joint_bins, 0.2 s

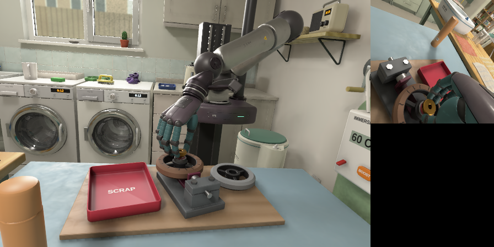R joints -28 54 -72 106 -103 -32 150, 536 -228 100, 0 0 -100, 68 -74 0, 26, tips 15 26 125, 21 67 125, 4 67 125, -13 68 121, -27 68 109. Torso joints 571. Camera 1079 -318 330, -95 17 -28, 16 99 7

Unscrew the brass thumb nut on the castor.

138 116 140 130 141 130 88 60 128 126 127 128 127 128 128 125 128 128 125 128 128 125 128 128
